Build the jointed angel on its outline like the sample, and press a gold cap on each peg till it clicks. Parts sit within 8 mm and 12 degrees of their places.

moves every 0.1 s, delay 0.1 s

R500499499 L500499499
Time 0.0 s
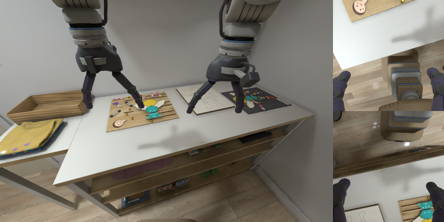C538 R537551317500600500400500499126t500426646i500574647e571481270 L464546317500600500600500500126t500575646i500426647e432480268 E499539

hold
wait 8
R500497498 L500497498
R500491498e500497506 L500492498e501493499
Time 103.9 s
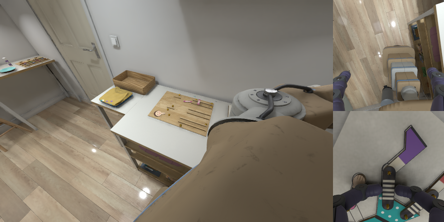C544 R640641336500600500401500487023t500480631i500519631e615535300 L407544263500600500565500576126t500575646i500426647e429476206 E450545

Rt500500499i500500499
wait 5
R500499498
hold
R500499498
hold
hold
R500492499
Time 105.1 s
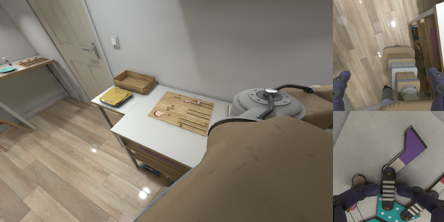C544 R640641336500600500401500487024t500479630i500520630e615535300 L407544263500600500565500576126t500575646i500426647e429476206 E450545

R498486500500499500500
R491482508500497500500
R482482518500494500500
R472488529500490500500
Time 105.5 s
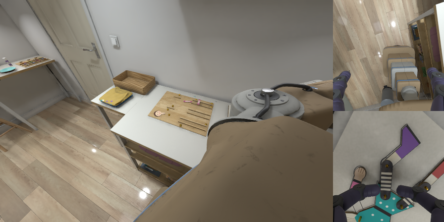C544 R636635340500600500402500482024t500479630i500520630e614530302 L407544263500600500565500576126t500575646i500426647e429476206 E450545

R466495536500486500500
R464498539500484500500
R463498539500482500500
R463499539500480500500e486506532
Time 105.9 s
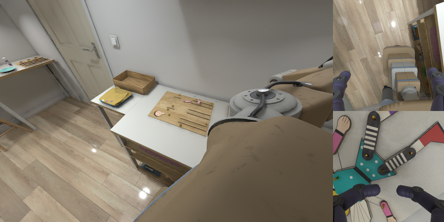C544 R621634357500600500408500460024t500479630i500520630e610529314 L407544263500600500565500576126t500575646i500426647e429476206 E450545

R463499539501479500500
R463498539501478500500
R465498537500478500500
R465498539500479500500
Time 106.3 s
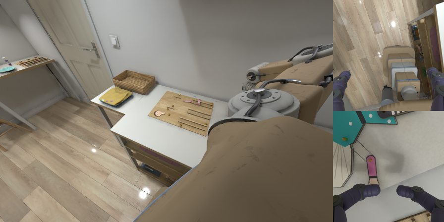C544 R605634374500600500426500432024t500479630i500520630e602532328 L407544263500600500565500576126t500575646i500426647e429476205 E450545

R464499539501479500500
R463499539501480500500
R465498538501481500500
R466499536500483500500
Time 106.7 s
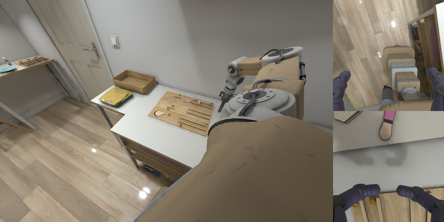C544 R590634392500600500450500413024t500479630i500520630e589541342 L407544263500600500565500576126t500575646i500426647e429476205 E450545

R469500531500486500500e444526532
R474500523500488500500e440518528
R482498517501491499500e448510519
R489495512501494499500
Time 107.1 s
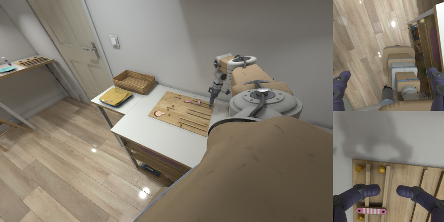C544 R579635403499600499467499406024t500480630i500520630e567549353 L407544262500600500565500576126t500575646i500426647e429476205 E450545

hold
R500497500
hold
hold
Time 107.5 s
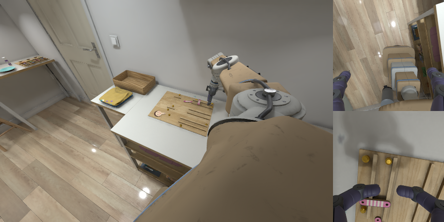C544 R578634405500600500469500405024t500480630i500520630e561550355 L407544262500600500565500576126t500575646i500426647e429476205 E450545

hold
hold
hold
B498498509
B496494526
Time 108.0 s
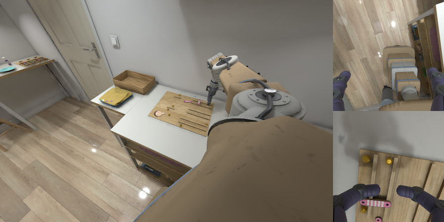C544 R578634405500600500468500405024t500480630i500520630e562550355 L407544262500600500565500576126t500575646i500426647e429476205 E450545

B494490543
B492487554
B491486557
B492487552
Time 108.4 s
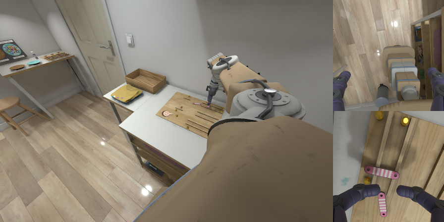C544 R578634405500600500468500405024t500480630i500520630e561550355 L407544263500600500565500576126t500575646i500426647e429476205 E450545

B495491537
B497496519
R499497497
R500497496501500500500
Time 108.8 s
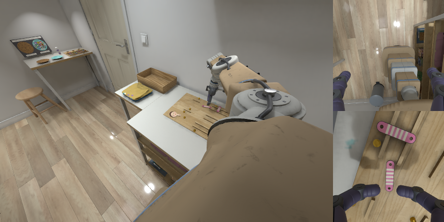C544 R578634405500600500468500405024t500480630i500520630e561550355 L407544262500600500565500576126t500575646i500426647e429476205 E450545

hold
hold
hold
hold
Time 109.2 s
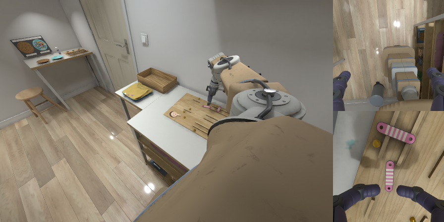C544 R578634405500600500468500405024t500480630i500520630e562550355 L407544263500600500565500576126t500575646i500426647e429476205 E450545

hold
R499502496
R500506495
R500509495
R499510496
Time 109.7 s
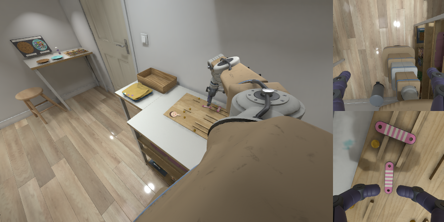C544 R578637405500600500468500405024t500480630i500520630e562551354 L407544262500600500565500576126t500575646i500426647e429476205 E450545

R499511496
R500512496
R500511497
R500508498
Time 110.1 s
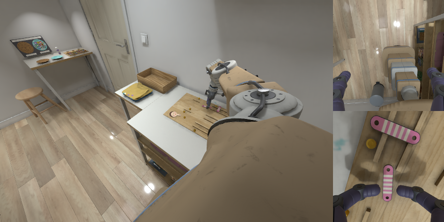C544 R578643404500600500468500405024t500480630i500520630e561555354 L407544262500600500565500576126t500575646i500426647e429476205 E450545

R499504498
hold
hold
hold
hold
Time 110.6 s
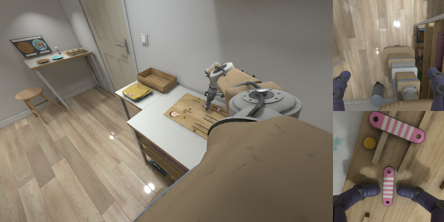C544 R578645405500600500468500405024t500480630i500520630e561556354 L407544262500600500565500576126t500575646i500426647e429476205 E450545

hold
R500497496
R499497495
hold
hold
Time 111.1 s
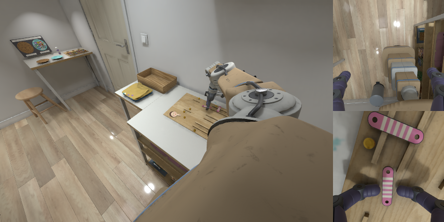C544 R578644404500600500468500405024t500480630i500520630e561556354 L407544262500600500565500576126t500575646i500426647e429476205 E450545

hold
Rt500505500i500495500
hold
R500497497i500495500
Rt500503500i500495500
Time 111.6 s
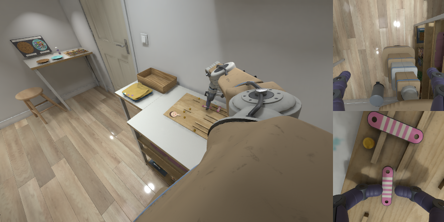C544 R578644404500600500468500405015t500484630i500516630e561556354 L407544262500600500565500576126t500575646i500426647e429476205 E450545

Ri500495500
Rt500503500
Rt500499500i500499500
Rt500505496i500489493
Rt500511492i500481487
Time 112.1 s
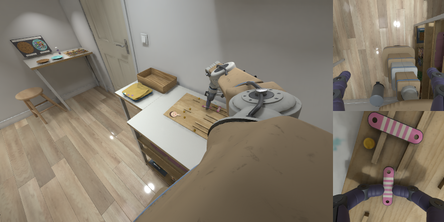C544 R578644404500600500468500405011t500485630i500513631e561556354 L407544262500600500565500576126t500575646i500426647e429476205 E450545

Rt500515490i500478484
Rt500514491i500479485
Rt500510495i500485491
Rt500497504i500507505
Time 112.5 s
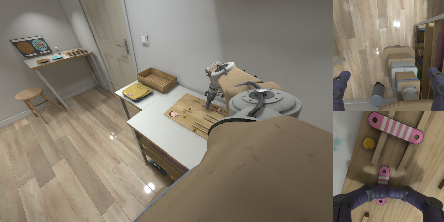C544 R578644404500600500468500405000t500492625i500504625e561556354 L407544262500600500565500576126t500575646i500426647e429476205 E450545

R500496497t500496504i500507505
Rt500497504
Rt500498502
Rt500498501i500504501
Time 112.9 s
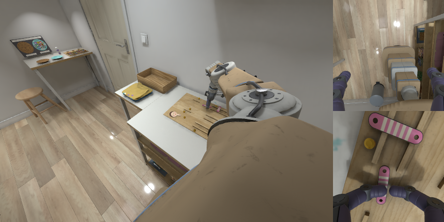C544 R578644404500600500468500405005t500489630i500510630e561555354 L407544262500600500565500576126t500575646i500426647e429476205 E450545

Rt500491500i500510500
Ri500509500
hold
hold
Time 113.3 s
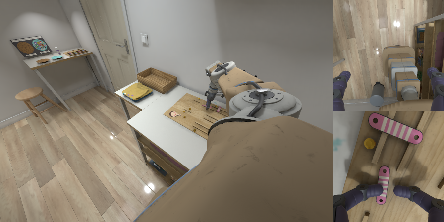C544 R578644404500600500468500405021t500481630i500518630e561555354 L407544262500600500565500576126t500575646i500426647e429476205 E450545

hold
hold
hold
R500491497
R500484497
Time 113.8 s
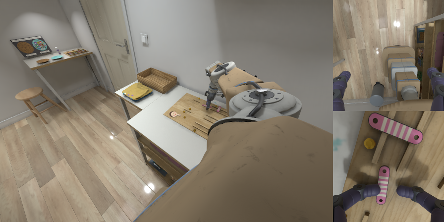C544 R578643404500600500468500405024t500480630i500520630e562555354 L407544262500600500565500576126t500575646i500426647e429476205 E450545

R499481496
R499483496
R499489496
hold
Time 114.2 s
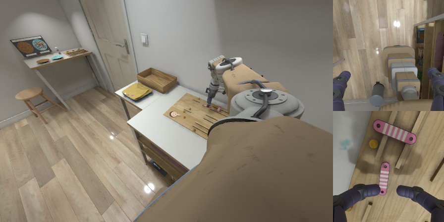C544 R578637405500600500468500405024t500480630i500520630e564550354 L407544262500600500565500576126t500575646i500426647e429476205 E450545

hold
R500498497
hold
hold
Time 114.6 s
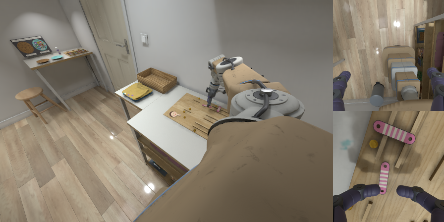C544 R578637404500600500468500405024t500480630i500520630e564550354 L407544262500600500565500576126t500575646i500426647e429476205 E450545

R500496498500501500500
R501494501500502500500
R501497503500505500500
R501500502500508500500
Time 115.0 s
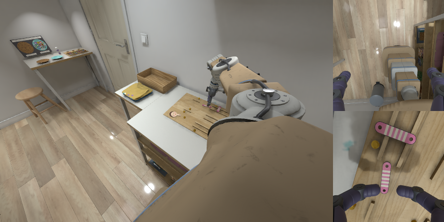C544 R578636406500600500465500406024t500480630i500520630e560551355 L407544262500600500565500576126t500575646i500426647e429476205 E450545

R501500500
R501499498
hold
hold
R499503497
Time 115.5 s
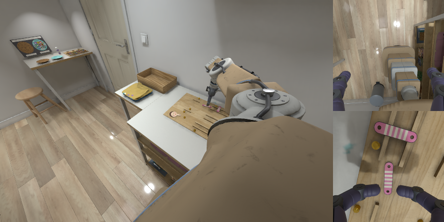C544 R579637407500600500460500408024t500480630i500520630e560552355 L407544262500600500565500576126t500575646i500426647e429476205 E450545

R499508497501501500500
R500512497
R500513497
R500511497
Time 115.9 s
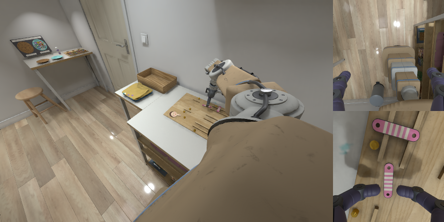C544 R579641407500600500460500409024t500480630i500520630e560556354 L407544262500600500565500576126t500575646i500426647e429476205 E450545

R500508497
hold
hold
hold
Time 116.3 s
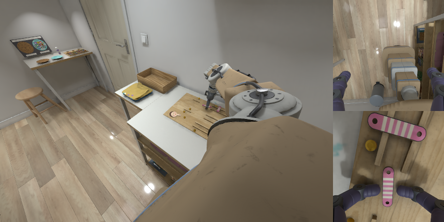C544 R579645407500600500460500408024t500480630i500520630e560557354 L407544262500600500565500576126t500575646i500426647e429476205 E450545

R500498497
hold
Rt500506500i500495500
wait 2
Rt500503500i500495500
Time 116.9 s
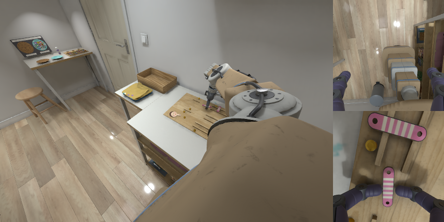C544 R579645407500600500460500409015t500485630i500516630e560557354 L407544262500600500565500576126t500575646i500426647e429476205 E450545

Rt500502500i500495500
Rt500498500i500499500
Rt500501498i500496497
Rt500503498i500494497
Rt500504498i500495498
R499497497
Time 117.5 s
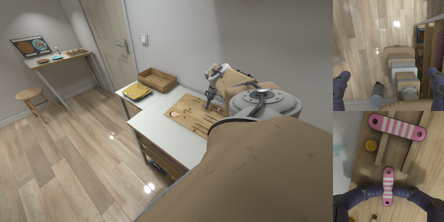C544 R579645407500600500460500409012t500485629i500513630e560557354 L407544263500600500565500576126t500575646i500426647e429476205 E450545

Rt500504498i500494498
R500496498t500505498i500493497
Ri500492496
R500496497t500506497i500491495
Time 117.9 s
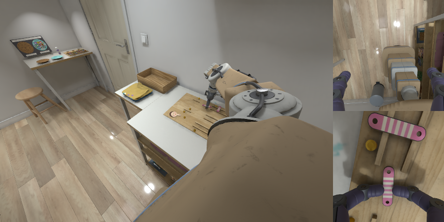C544 R579644407500600500460500409011t500485630i500513631e560557354 L407544263500600500565500576126t500575646i500426647e429476205 E450545

Rt500507497i500490495
Rt500507496i500489494
Rt500508496i500488494
Rt500508495i500487493
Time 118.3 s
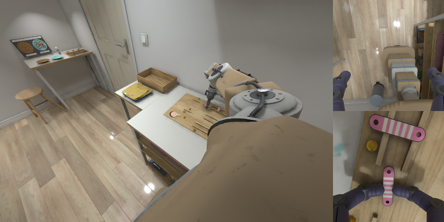C544 R579644407500600500460500409011t500486630i500513631e560557354 L407544262500600500565500576126t500575646i500426647e429476205 E450545

Rt500509495
R499494497t500509494i500486492
R499487497t500510494i500485491
R504480493i500484491
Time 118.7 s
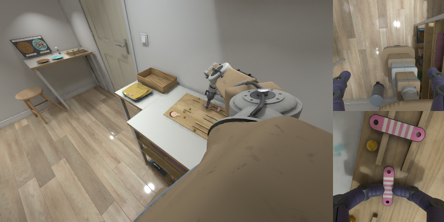C544 R579643407500600501460501408011t500486630i500513631e560555354 L407544262500600500565500576126t500575646i500426647e429476205 E450545

R511476485t500511493i500484490e526478497
R519480475499499500500i500483490e552472486
R528486466499498500500e566474474
R534492461500498500500
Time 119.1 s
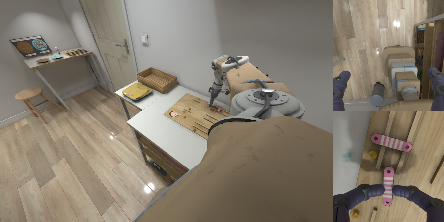C544 R585635400500600500460500408011t500486630i500513631e580544348 L407544262500600500565500576126t500575646i500426647e429476204 E450545

R535495460500498500500
R536497459500497500500
R535499459i500484490
R537499458499497501500
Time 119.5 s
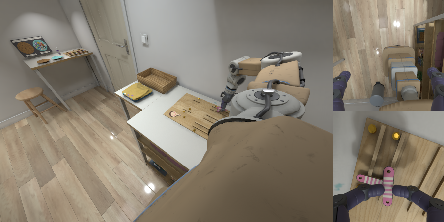C544 R600634384501600501464501407011t500486630i500513631e599538333 L407544263500600500565500576126t500575646i500426647e429476205 E450545

R537498459499497501500
R538498460500497500500
R537498461500498500500
R537498460500498500500
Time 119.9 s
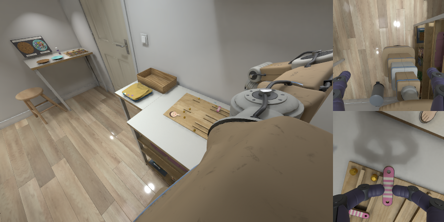C544 R616634367501600501467501405011t500486630i500513631e608533319 L407544263500600500565500576126t500575646i500426647e429476205 E450545

R537498460500497500500
R537499460
R536498462500498500500
R536499462500498500500e507501480
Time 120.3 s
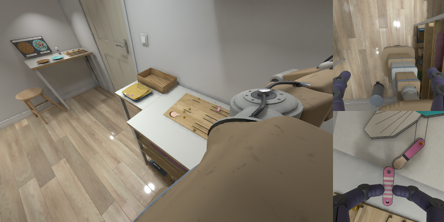C544 R632634350500600501470501404011t500486630i500513631e612530308 L407544263500600500565500576126t500575646i500426647e429476206 E450545

R536500462500498500500e506503482
R530502467500498500500e504505488
R521505477e503508492
R512506486500499500500
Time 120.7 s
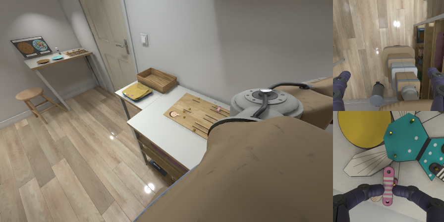C544 R646635336500600501473501404011t500486630i500513631e614532301 L407544263500600500565500576126t500575646i500426647e429476206 E450545

hold
hold
hold
hold
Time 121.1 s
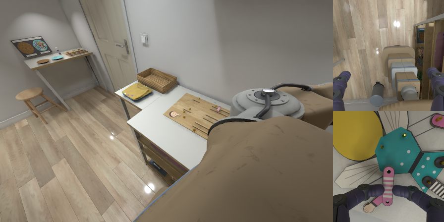C544 R648637334500600500474500403011t500486630i500513631e615533301 L407544263500600500565500576126t500575646i500426647e428476206 E450545

hold
R500499499
R500499500
R500499501
hold
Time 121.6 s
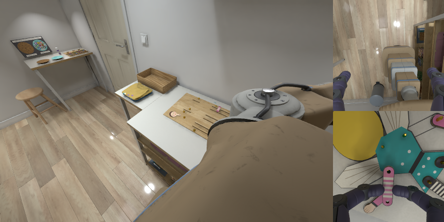C544 R648637334500600500474500403011t500486630i500513631e614533302 L407544263500600500565500576126t500575646i500426647e428476206 E450545

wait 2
R500499498
R499502499
R499504499
R499504499
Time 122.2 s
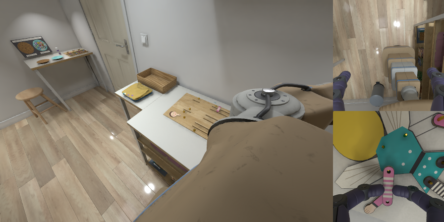C544 R648638334500600500474500403011t500486630i500513631e614534302 L407544263500600500565500576126t500575646i500426647e429476206 E450545

R499504499
R499504499
R500504499
R500504499
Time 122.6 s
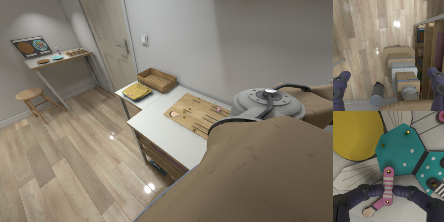C544 R648640334500600500474500403011t500486630i500513631e614536302 L407544263500600500565500576126t500575646i500426647e428476206 E450545

R500502499
hold
hold
Rt500509494i500486492
